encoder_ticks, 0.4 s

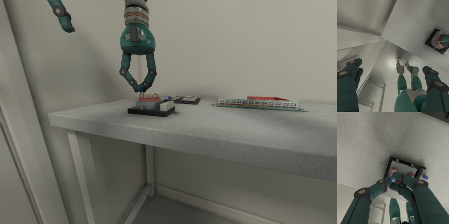R joints 138 36 -94 80 115 -82 164, 521 36 72, 0 1 -100, -8 -100 -1, 0, tips 0 -10 145, 12 7 147, -12 -1 142. L joints 162 -17 111 106 61 100 -146, 452 231 192, 0 0 -100, 0 -100 0, 126, tips 0 75 145, 12 -74 147, -12 -74 147. Torso joints 368. Base. Camera 187 -9 80, 96 -10 -24, -11 -99 0
3618,2456,984,2956,3352,1117,3914,0,0,-10,145,12,7,147,-12,-1,142,3893,1859,3310,3259,2747,3181,384,126,0,75,145,12,-74,147,-12,-74,147,368,0,0,2048

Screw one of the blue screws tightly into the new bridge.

3617,2456,984,2957,3351,1117,3915,0,0,6,137,12,-7,141,-12,-4,141,3894,1858,3310,3260,2747,3181,384,126,0,75,145,12,-74,147,-12,-74,147,368,0,0,2048
